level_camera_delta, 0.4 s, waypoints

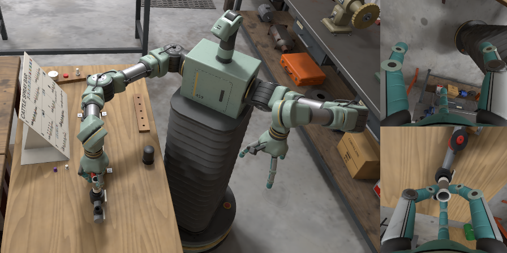R -195 1121 815, 0 100 0, 100 0 3, 22, tips 0 -19 146, 16 9 147, -17 10 146. L 374 940 798, 0 100 0, -89 0 46, 142, tips 0 82 147, 71 -41 147, -71 -41 147. Base. Camera 2154, 9 70 71, 99 -13 0

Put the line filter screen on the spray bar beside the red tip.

R499516501500500500485t500508496i489493494m511494495 L500500500 B500500500
